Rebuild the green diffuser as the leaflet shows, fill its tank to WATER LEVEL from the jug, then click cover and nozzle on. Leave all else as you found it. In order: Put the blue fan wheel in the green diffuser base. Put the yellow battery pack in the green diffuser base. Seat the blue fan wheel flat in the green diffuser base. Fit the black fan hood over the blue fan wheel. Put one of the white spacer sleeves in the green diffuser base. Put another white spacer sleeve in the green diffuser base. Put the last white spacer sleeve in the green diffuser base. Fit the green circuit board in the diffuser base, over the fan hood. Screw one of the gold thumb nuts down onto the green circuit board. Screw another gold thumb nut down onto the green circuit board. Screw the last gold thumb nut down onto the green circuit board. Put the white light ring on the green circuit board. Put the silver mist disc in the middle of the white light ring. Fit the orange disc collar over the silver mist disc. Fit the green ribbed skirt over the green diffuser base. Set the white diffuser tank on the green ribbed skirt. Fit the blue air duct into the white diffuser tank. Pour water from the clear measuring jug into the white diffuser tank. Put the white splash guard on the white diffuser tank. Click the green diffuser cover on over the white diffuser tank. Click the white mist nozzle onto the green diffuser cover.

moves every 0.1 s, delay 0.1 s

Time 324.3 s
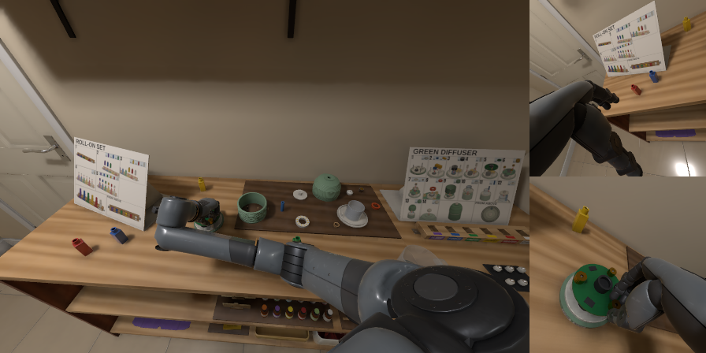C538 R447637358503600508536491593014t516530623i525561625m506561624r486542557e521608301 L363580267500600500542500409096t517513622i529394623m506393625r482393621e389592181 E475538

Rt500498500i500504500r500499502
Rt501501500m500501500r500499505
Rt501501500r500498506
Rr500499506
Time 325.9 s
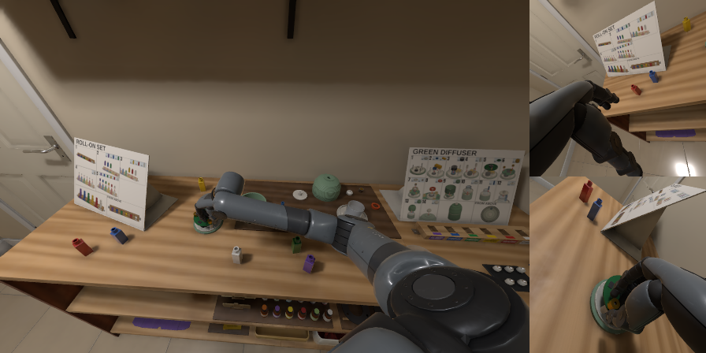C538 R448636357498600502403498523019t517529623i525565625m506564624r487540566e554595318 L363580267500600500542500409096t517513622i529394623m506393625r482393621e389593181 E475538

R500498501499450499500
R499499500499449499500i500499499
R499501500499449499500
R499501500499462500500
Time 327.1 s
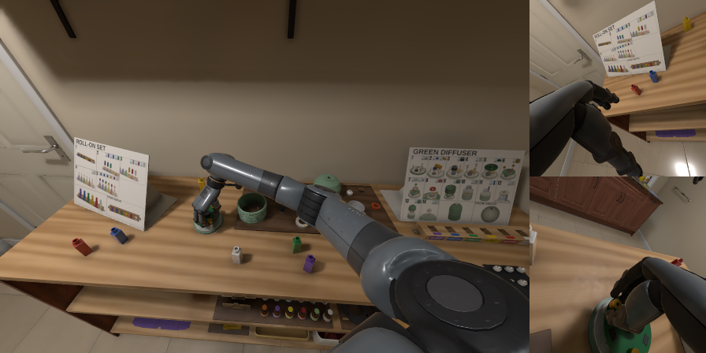C538 R448637358500600500429500430019t517529623i525564624m506564624r487540566e533583324 L363580267500600500542500409096t517513622i529394623m506393625r482393621e390593181 E475538

R497500502
hold
hold
hold
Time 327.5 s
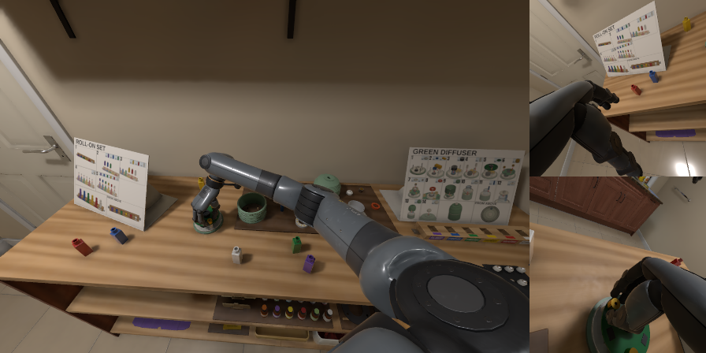C538 R447637358500600500429500430019t517529623i525564624m506564624r487540566e531583324 L363580267500600500542500409096t517513622i529394623m506393625r482393621e390593181 E475538

hold
Rt500502500i500499500m500497500
Rt500504500i500496500m500495500
Rt500504500m500495500
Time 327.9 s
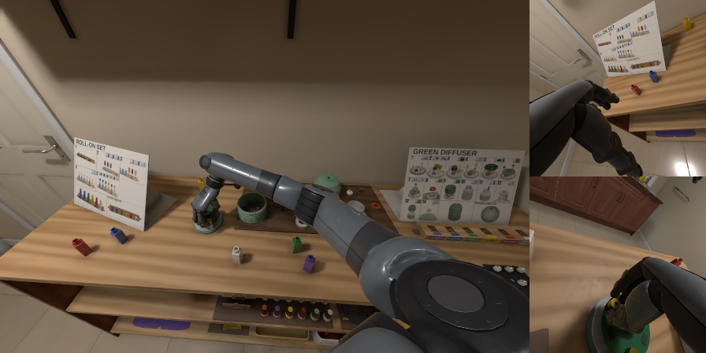C538 R447637358500600500429500430017t517530623i525564624m506563625r487540566e531583324 L363580267500600500542500409096t517513622i529394623m506393625r482393621e389593181 E475538

Rt500504500i500496500m500495500
Rt500502500i500501500m500495500
Rt500499500m500495500
Rt501504499i500497499m500499499
Rt501509498i500495499m500497498r500500497
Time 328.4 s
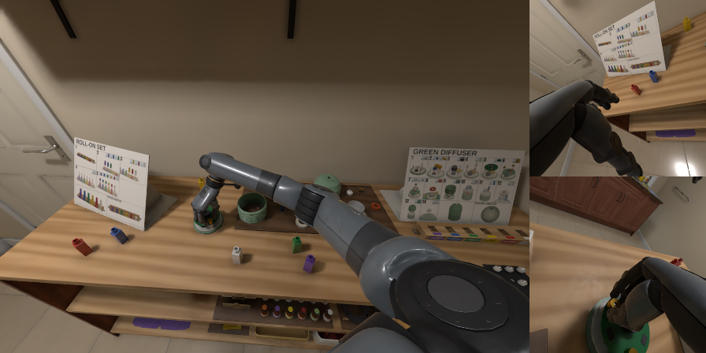C538 R447637358500600500429500430012t516531624i525563625m506557625r487540566e531583324 L363580267500600500542500409096t517513622i529394623m506393625r482393621e390593181 E475538

R501500500500503500500t501507498i500496499m500499498
R501501500501521500500t501507498m500498498r500500497
R500501500501541499500t501507498i500496499m500497498r500500497
R501500499500550500500t501509498i500495499m500497499r500500497
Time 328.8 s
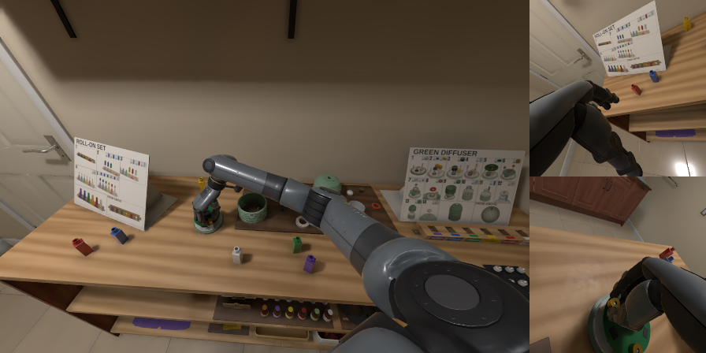C538 R447637358501600501415501447010t517534623i525562624m506557624r487540563e536585324 L363581267500600500542500409096t517513622i529394623m506393625r482393621e390593181 E475538

R500501499500551501500i499494499m500496499r500500497
R499501499501550500500t501510497i499493498r500500497
R499501499501550500500t502511497i499492498m500495498
R499502499501551500500i499493498r500501498
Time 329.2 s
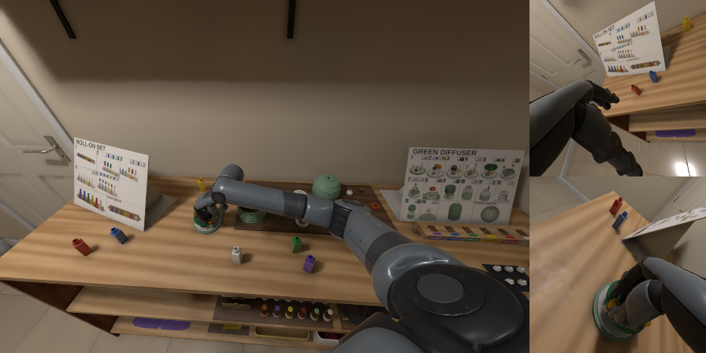C538 R447637358501600500405501531009t516534623i525561625m506557624r487540559e554594319 L363580268500600500542500409096t517513622i529394623m506393625r482393621e390593181 E475538

R499501498501552500500t503511496r500501498
R500502500501551500500
R499502500501551500500
R499501500500552499500r500501499
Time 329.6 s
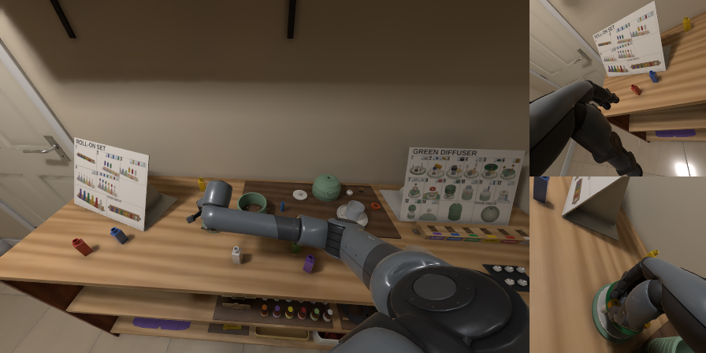C538 R447637358500600500445500584009t516534623i525561625m506557624r487541557e549602314 L363580267500600500542500409096t517513622i529394623m506393625r482393621e389593181 E475538

R500501500500552499500
R499501500501551499500
R500501500501548499500
R502503499500531499500
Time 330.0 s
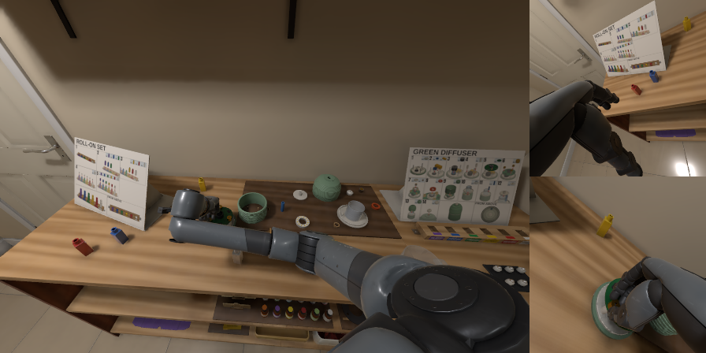C538 R447636359499600501527499596009t516534623i525560625m506558625r486542556e526606306 L363580268500600500542500409096t517513622i529394623m506393625r482393621e390593181 E475538

hold
R503504500 L502499502
hold
hold
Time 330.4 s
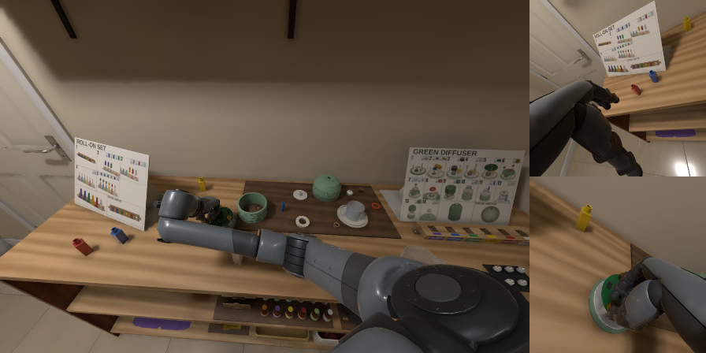C538 R446636358500600501536499593008t517534623i525560625m506557624r486542556e523605306 L363580268500600500542500409096t517513622i529394623m506393625r482393621e389593181 E475538

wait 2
Rt500507498i500497499m500497499
R502504499t500502500i500499500m500499500 L501500500
Rt500499500i500501500m500501500
Rt500499500i500502500m500502500
Rt500498500i500502500m500503500
Rt500498500i500503500m500504501
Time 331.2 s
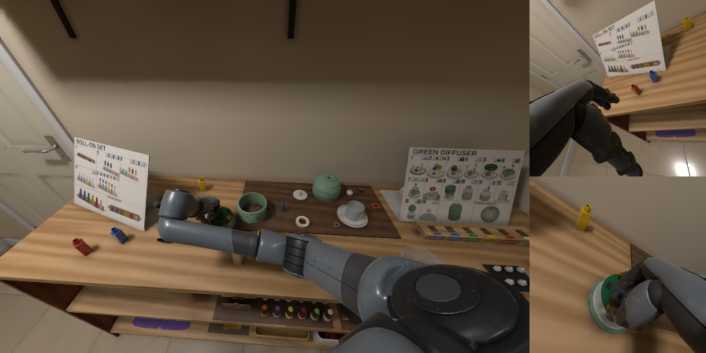C538 R447636358500600501536499593012t517531623i525563625m506557623r486542556e523605306 L363580268500600500542500409096t517513622i529394623m506393625r482393621e390593181 E475538

Rm500505501
Rm500505501
Rt500501500m500506501
hold
Rm500506503
R502503501m500507503
R502502501499494500500
R502499501499475500500e526501510
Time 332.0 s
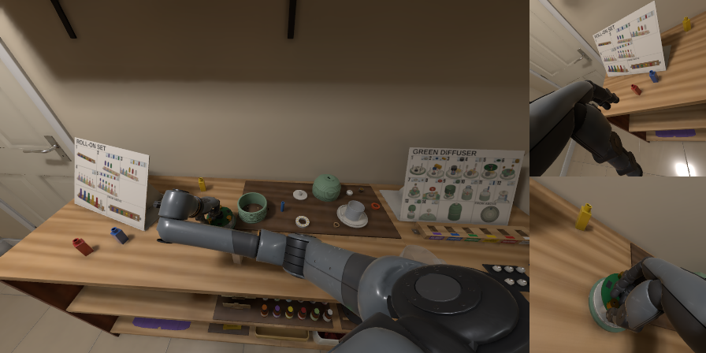C538 R447636358500600501535499594014t517531623i525565625m506559623r486542556e524606306 L363580268500600500542500409096t517513622i529394623m506393625r482393621e390593181 E475538

R501497501498457500500m500507503
R502499501498450500500
R501500500499448500500m500501501
R500499499500448500500t500499500m500499499r500499504e541488514
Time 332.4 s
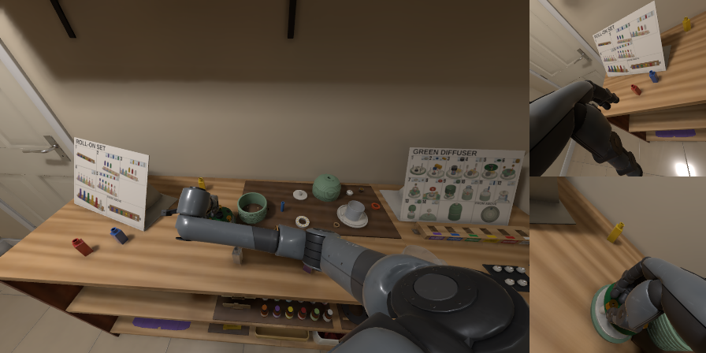C538 R447636358501600500474500596018t517531623i525565625m506566626r486542556e542605311 L363580267500600500542500409096t517513622i529394623m506393625r482393621e389593181 E475538

R500498499499448501500t500498500r500499505
R501499499499448501500r500500506
R501500500499448501500r500499506
R501500501499449501500r500499505
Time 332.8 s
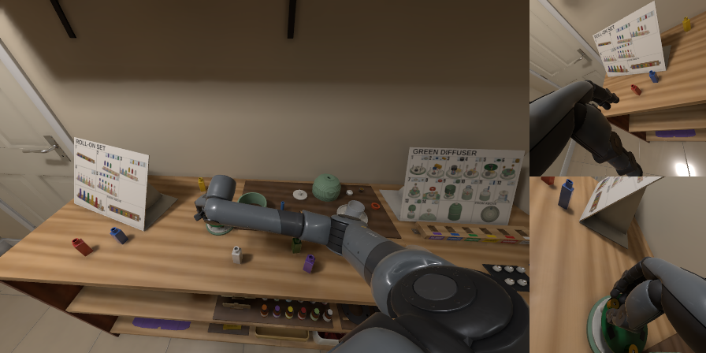C538 R447636358501600500418501558019t517530623i525565625m506565625r487541561e552599316 L363580267500600500542500409096t517513622i529394623m506393625r482393621e390593181 E475538

R500499502499449501500
R499498501499449501500
R499498501498448501500
R499500501498448501500
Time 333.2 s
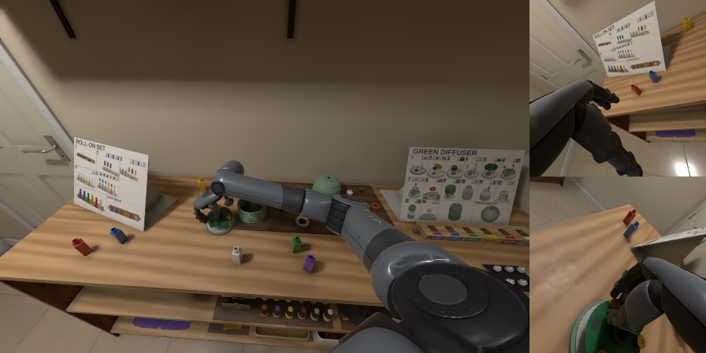C538 R447636358501600501403502475019t517529623i525565625m506565625r487540566e545586324 L363580267500600500542500409096t517513622i529394623m506393625r482393621e389593181 E475538

R498501500499455501500
R499502499499473501500
R500502500t498498501
R501501500t498498501 L501499500
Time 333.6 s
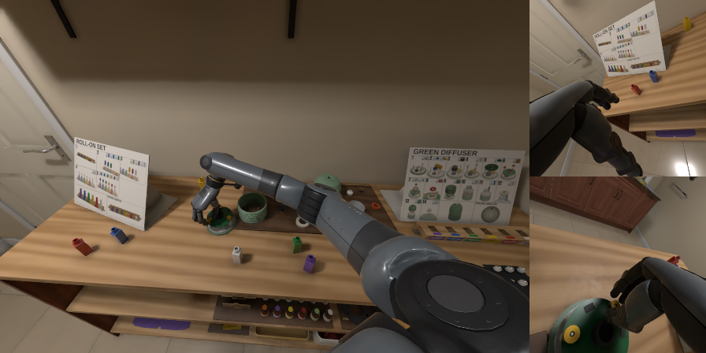C538 R447637358500600500428500430018t518531623i525565625m506565625r487540566e533582324 L363580267500600500542500409096t517513622i529394623m506393625r482393621e390593181 E475538

Rt498497501
Rt499496501
R500501501
R500499501
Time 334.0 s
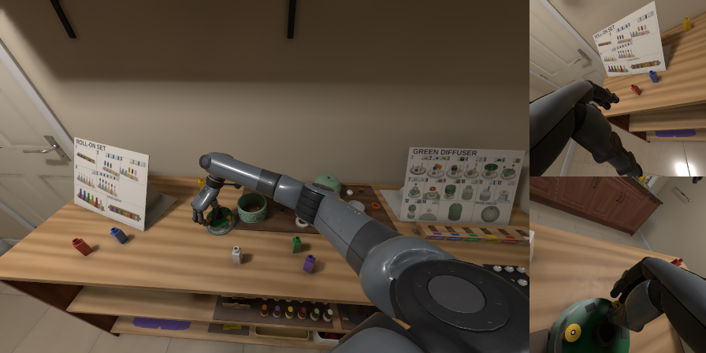C538 R447637358500600500429500430017t517531624i525565625m506565625r487540566e531582325 L363580267500600500542500409096t517513622i529394623m506393625r482393621e389593181 E475538

R501494501t499495501
R502489502t499495500
R507491502
R512495502t500497500
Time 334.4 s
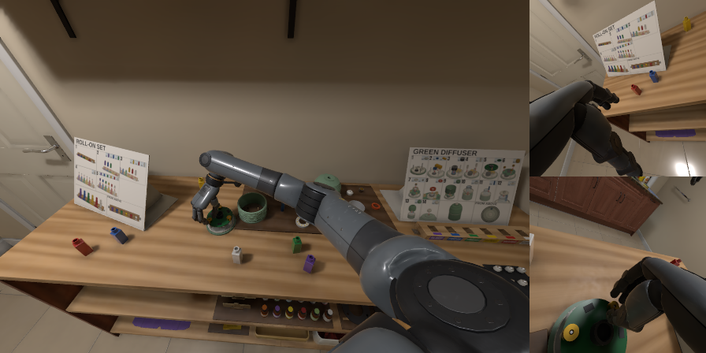C538 R448634358500600500429500430021t516528624i525565625m506565625r487540566e533581325 L363580267500600500542500409096t517513622i529394623m506393625r482393621e390593181 E475538

R515498503t501500500
R516499504t501502500
R517500504t501503500
R517500504
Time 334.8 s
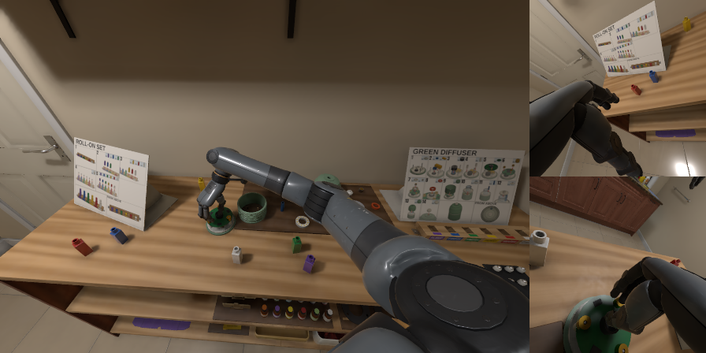C538 R454633360500600500429500430021t517527624i525565625m506565625r487540566e539582326 L363580267500600500542500409096t517513622i529394623m506393625r482393621e389593181 E475538

R517500504
R517500504r500500501
R516500503
R514503503
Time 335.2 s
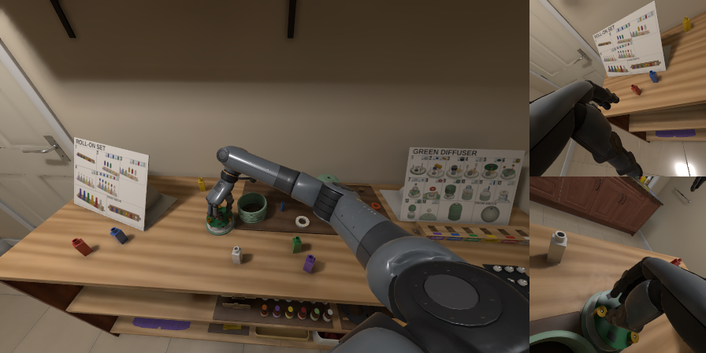C538 R461633362500600500429500430020t517529624i525565625m506565625r487540566e544582326 L363580267500600500542500409096t517513622i529394623m506393625r482393621e389593181 E475538

R507510502
R502512501
R500508500
hold
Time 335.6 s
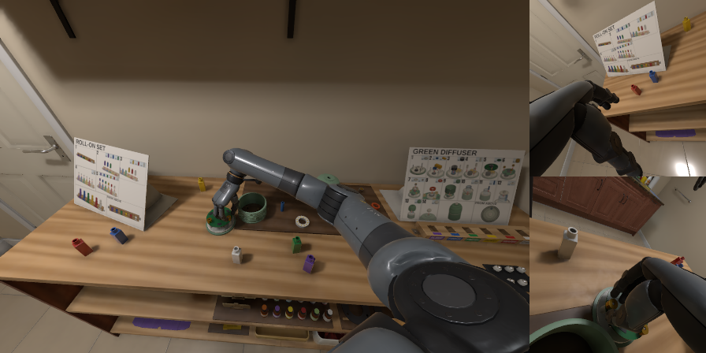C538 R465637362500600500429500430020t517529624i525565625m506565625r487540567e546584325 L363580267500600500542500409096t517513622i529394623m506393625r482393621e389593181 E475538

hold
R500500499t500502500i500498500m500498500
Rt500506500i499494500m500494500
hold
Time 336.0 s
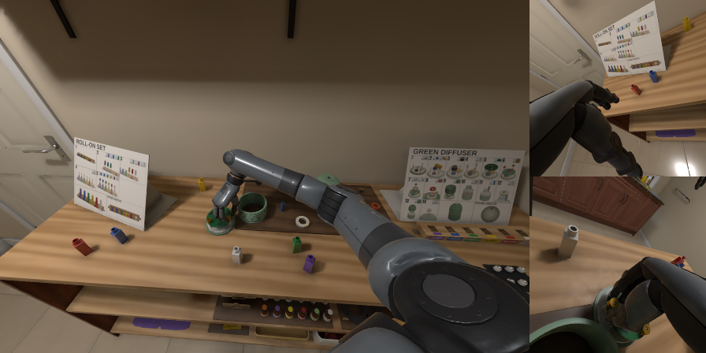C538 R464637362500600500429500430019t517529624i525564625m506565625r487540567e546584325 L363580267500600500542500409096t517513622i529394623m506393625r482393621e389593181 E475538

Rt500506500i500499500m500494500
Rt500501499i500500499m500494499
Rm500497499
Rt500507498i499493498r500500499
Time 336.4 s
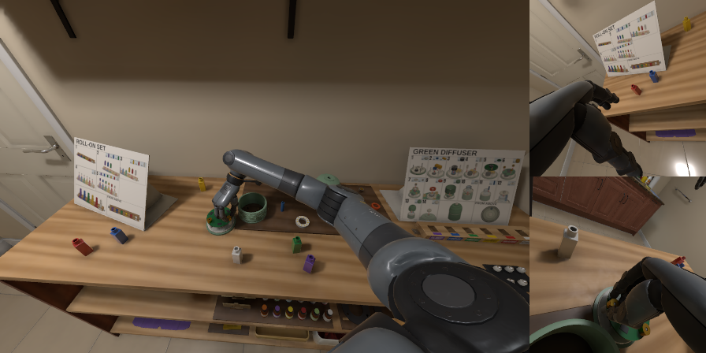C538 R464637362500600500429500430011t517533624i525563625m506558625r487540567e546584325 L363580267500600500542500409096t517513622i529394623m506393625r482393621e390593181 E475538

Rt501511497i499491498m500497498r500500497
Rt501512497m500496498
R501500500501515500500r500500497
R501501500501537499500r500500497
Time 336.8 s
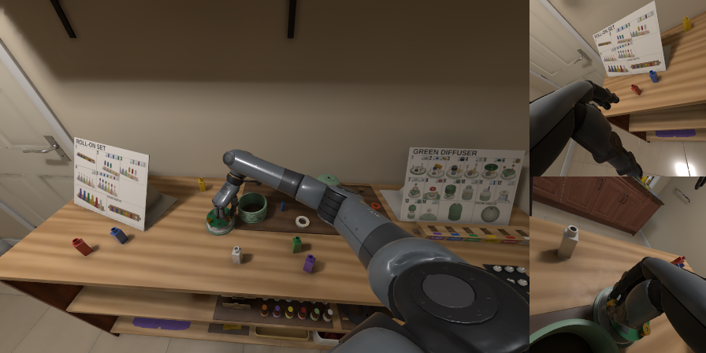C538 R465637362501600500423501437009t516534624i525561625m506558624r487540564e549585324 L363580267500600500542500409096t517513622i529394623m506393625r482393621e390593181 E475538

R502500500500548500500m500496498r500500497e546509489
R502501500500551500500t503512497i499492498m500494498r500500497
R502502498500551500500t504513496m500492496r500500497
R502502497500550500500i499492497m500491496
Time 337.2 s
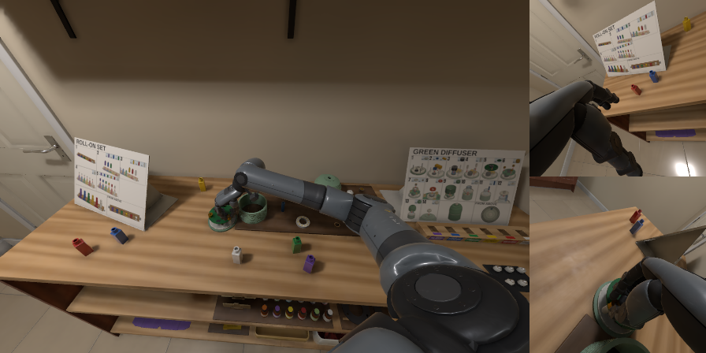C538 R464636362500600500400500506007t515537623i525559625m506561626r487540560e566589319 L363580267500600500542500409096t517513622i529394623m506393625r482393621e390593181 E475538

R502504497500551499500t504510497i499494498r500501497e510524482
R503506499500552499500t501502499i500498499m500493497r500501498 L501500501
R503506499500552499500t501503499i500498499r500501499
R503506500500551499500
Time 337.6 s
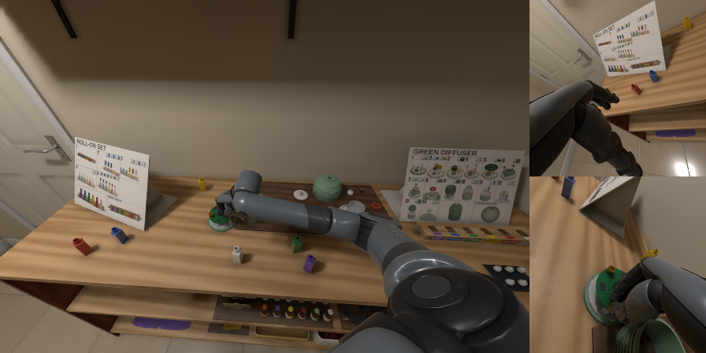C538 R464636362499600500433500574000t516542621i524556623m506561625r487541557e566599313 L363580268500600500542500409096t517513622i529394623m506393625r482393621e390593181 E475538

R503507500500552499500
R504507500500553498500t502501500i500500501
R504507500500553498500 L501499502
R503507501500551498500i500504502m500493498r500500502e452507494
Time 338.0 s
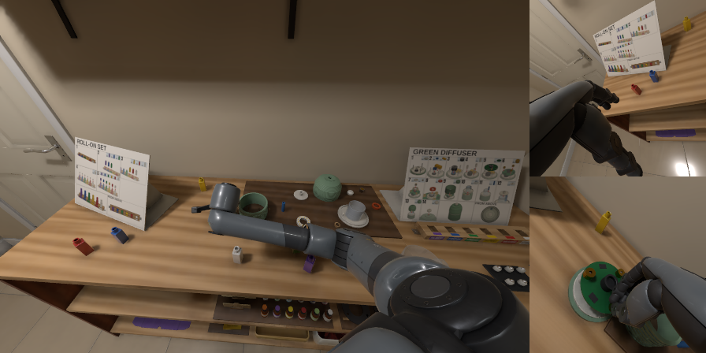C538 R464635362498600501505500600000t515541622i524554623m506561625r487542558e549608309 L363580268500600500542500409096t517513622i529394623m506393625r482393621e390592182 E475538

R502507499499536498500t502500500i500502500
R502507498499516498500 L500500500
Rt502501500r500500501
Rt502502500i500499500m500494498
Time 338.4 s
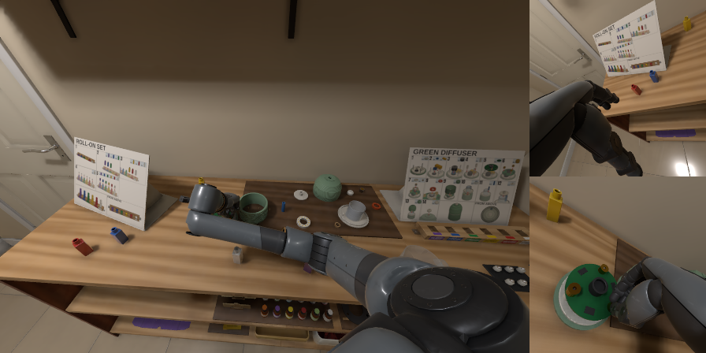C538 R464636362499600501536500593000t516541621i524556623m506559625r487542559e540608308 L363581267500600500542500409096t517513622i529394623m506393625r482393621e390593181 E475538

Rt501503499
Rt501504498i500497499m500494497r500500499
R502504498t500502500i500499500m500496498r500499500
R503501498t500495501i500503500m500501499r500499503
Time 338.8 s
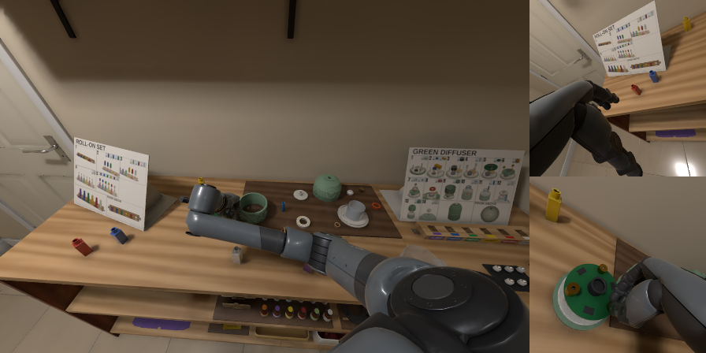C538 R464636362499600501536500593000t517542621i524556624m506559625r487542560e539608308 L363580267500600500542500409096t517513622i529394623m506393625r482393621e390593181 E475538

R503499498t500489502i501507501m500505500r500499506
R502499498t500487502i501507501m500506500r500500506
R500494499500499499500i501507501r500500504
R499486500500498499500i500503500m500502500
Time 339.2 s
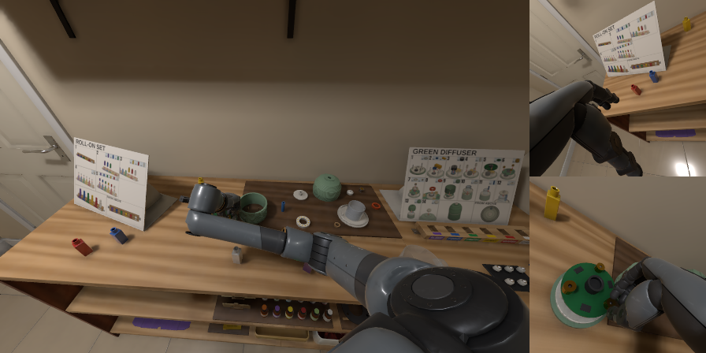C538 R464635361500600500536500593015t517531623i525563625m506563624r487540565e539608308 L363580267500600500542500409096t517513622i529394623m506393625r482393621e389593181 E475538

R498485501500492500500
R496489501500483500500
R495493501500477500500
R495495501499474500500
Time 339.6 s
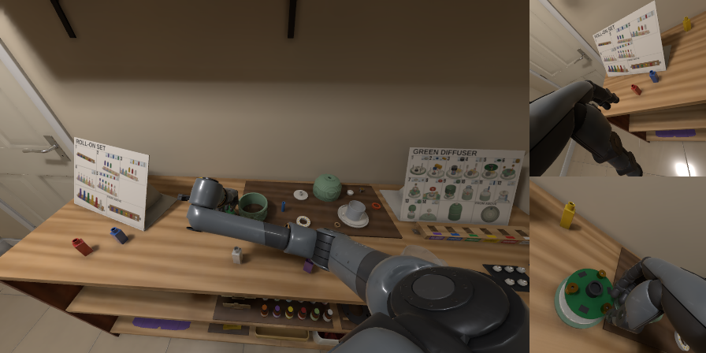C538 R463629362501600500519500598019t517529624i525565624m506564624r487540566e541606309 L363580267500600500542500409096t517513622i529394623m506393625r482393621e390593181 E475538

R494497501499473501500e522493507
R494498502500473501500
R494498502500473501500
R493498501499473501500
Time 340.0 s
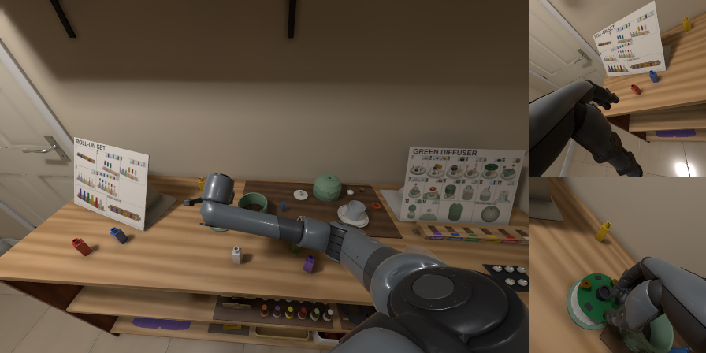C538 R460628362501600500473500596019t517529624i525565624m506564624r487540566e552603312 L363580267500600500542500409096t517513622i529394623m506393625r482393621e389593181 E475538

R493499501499473500500
R493499501500473501500
R493499502500473501500
R494499502500473501500
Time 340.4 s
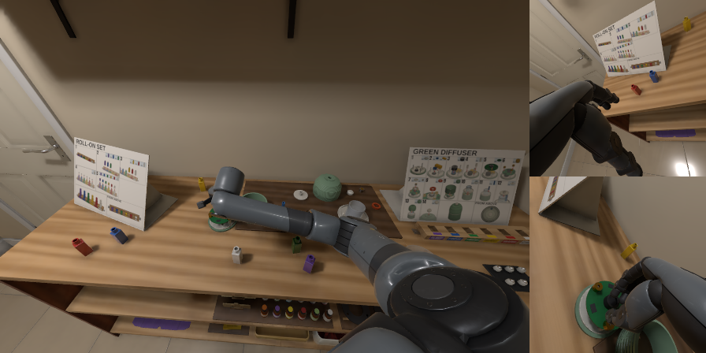C538 R457628363501600500436500577019t517529624i525565624m506564624r487540566e556599315 L363580267500600500542500409096t517513622i529394623m506393625r482393621e389593181 E475538

R493499502499473501500
R493500502499473500500
R493500502500473500500
R493501502500474501500
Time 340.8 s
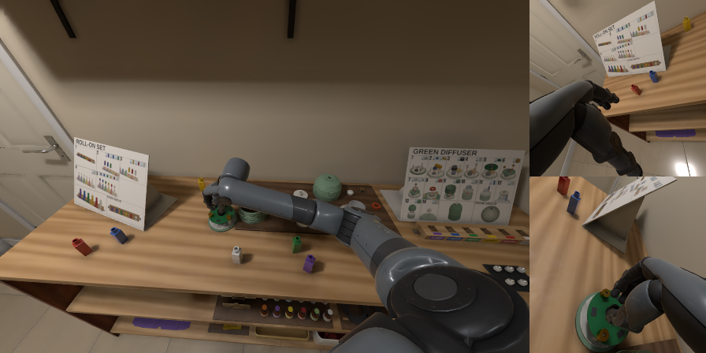C538 R454628364501600501410501544019t517529624i525565624m506564624r487540566e557594318 L363580267500600500542500409096t517513622i529394623m506393625r482393621e389593181 E475538

R493501502499473501500
R494501501499473500500
R494501501500473500500
R494502502500473500500
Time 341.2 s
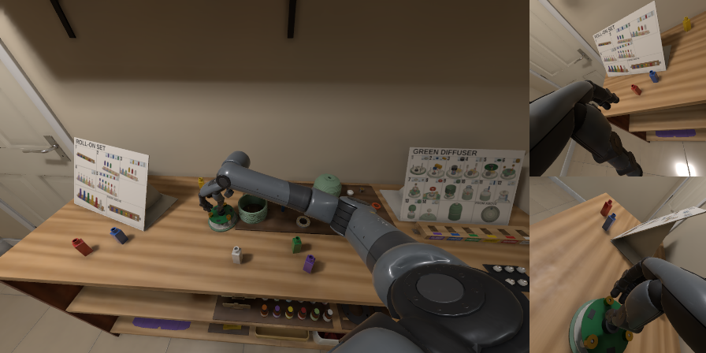C538 R451628364501600500400501509019t517529624i525565624m506564624r487540566e554590321 L363580267500600500542500409096t517513622i529394623m506393625r482393621e389593181 E475538

R494503502500473500500
R494503501499473500500
R494504501499474500500
R494506502500474501500
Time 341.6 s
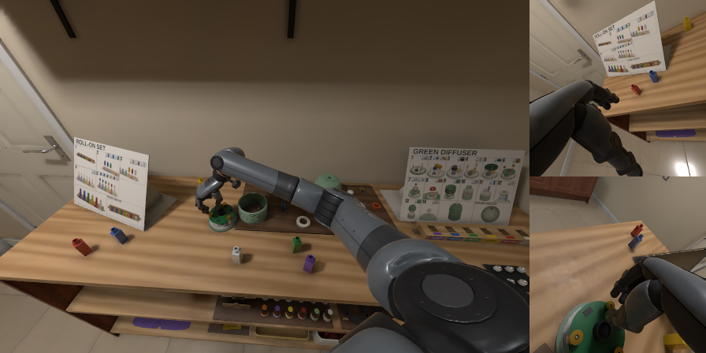C538 R448630365501600500405501468019t517529624i525565624m506564624r487540566e544586324 L363580267500600500542500409096t517513622i529394623m506393625r482393621e389593181 E475538

R496509501500478501500
R497511500500483500500
R499508500501490500500
R500503500
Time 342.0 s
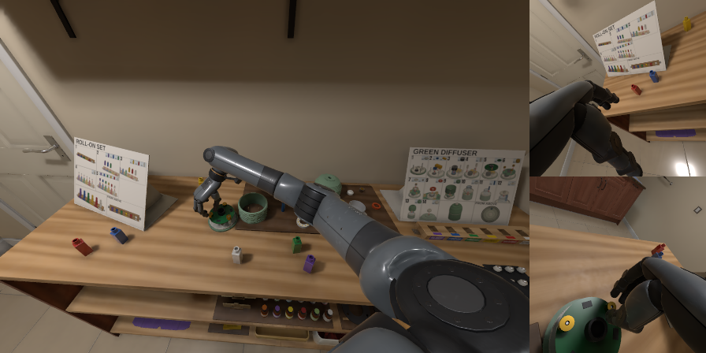C538 R446634365500600500419500441019t517529624i525565624m506564624r487540566e531582324 L363580267500600500542500409096t517513622i529394623m506393625r482393621e390593181 E475538

hold
hold
R499506501
R499511502
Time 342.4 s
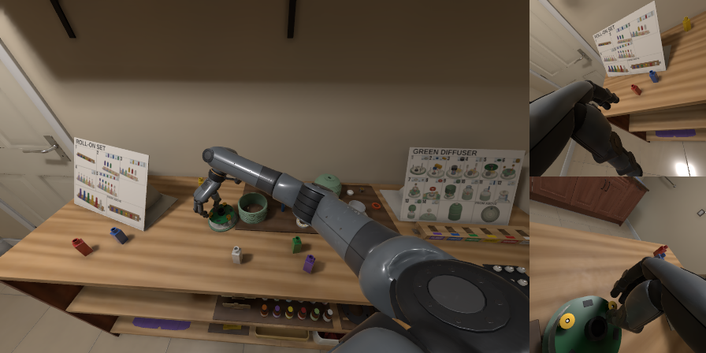C538 R446635365500600500420500440019t517529624i525565624m506564624r487540566e529582324 L363580267500600500542500409096t517513622i529394623m506393625r482393621e389593181 E475538

R499508502
R500503501
hold
hold
